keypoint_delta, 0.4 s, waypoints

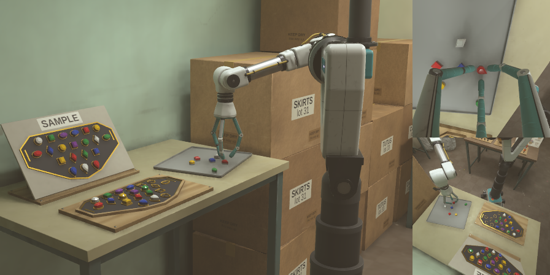R 70 531 1943, 0 100 0, 67 0 -74, 33, tips 0 -23 199, 20 11 199, -20 11 199. Base. Camera 569, 0 23 97, 100 0 0

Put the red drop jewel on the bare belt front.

R500520500497499504503499497t500500500i500500500m500500500 B500500500
